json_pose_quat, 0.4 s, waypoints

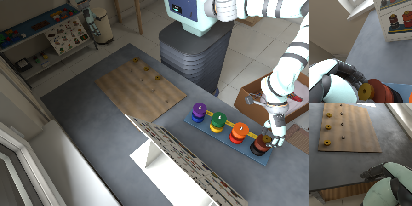R 423 -366 901, -45 -3 -89, 64 69 -34, 81, tips 13 -10 103, 18 89 104, 3 90 105. L 399 643 849, 0 -1 -100, -54 -84 1, 26, tips 13 -20 104, 21 -59 106, 6 -58 105. Base. Camera 873 618 1500, -38 -47 -80, -72 70 -7
{"right": {"position": [0.423, -0.366, 0.901], "rotation": [0.207, -0.380, -0.896, 0.104], "gripper": 0.081, "thumb": [0.013, -0.010, 0.103], "index": [0.018, 0.089, 0.104], "middle": [0.003, 0.090, 0.105]}, "left": {"position": [0.399, 0.643, 0.849], "rotation": [0.006, 0.959, -0.283, 0.001], "gripper": 0.026, "thumb": [0.013, -0.020, 0.104], "index": [0.021, -0.059, 0.106], "middle": [0.006, -0.058, 0.105]}, "base": [0.000, 0.000, 0.000]}

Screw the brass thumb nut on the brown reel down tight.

{"right": {"position": [0.423, -0.366, 0.902]}, "left": {"position": [0.400, 0.643, 0.849], "rotation": [0.000, 0.991, 0.137, 0.001], "gripper": 0.034, "thumb": [0.013, -0.017, 0.104], "index": [0.021, -0.064, 0.105], "middle": [0.006, -0.062, 0.105]}}
